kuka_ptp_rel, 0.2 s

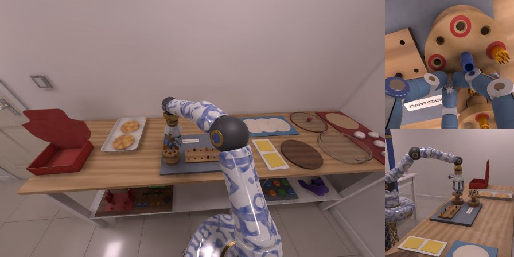R joints -23 40 24 72 -16 70 -9, 503 336 131, 2 1 -100, 56 83 2, 6, tips 0 -11 145, 9 6 145, -10 5 145. Torso joints 514. Base. Camera 21 162 686, 74 11 -66, 15 -99 0

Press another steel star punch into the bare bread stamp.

PTP_REL {A1 -0.04, A2 0.41, A3 -0.10, A4 0.05, A5 -0.11, A6 -0.43, A7 0.02}
GRIP(0.0)
SET_thumb({thumb_x 0.0, thumb_y -11.7, thumb_z 7.4})
SET_index({index_x 14.7, index_y 10.0, index_z 12.5})
SET_middle({middle_x -15.0, middle_y 8.9, middle_z 11.7})
